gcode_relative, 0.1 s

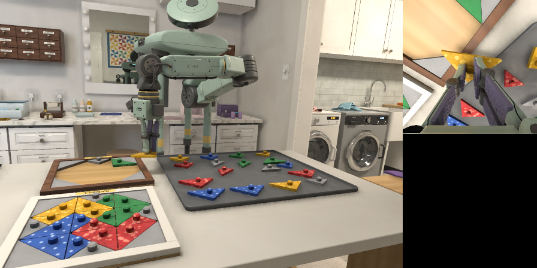R 583 -344 89, 0 0 -100, -53 85 0, 12. Base. Camera 1373 -589 293, -86 47 -19, 47 88 4

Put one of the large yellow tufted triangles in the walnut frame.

G91 G1 X-11.3 Y-20.8 Z-0.4 A0.2 B0.3 C1.8 S0.0
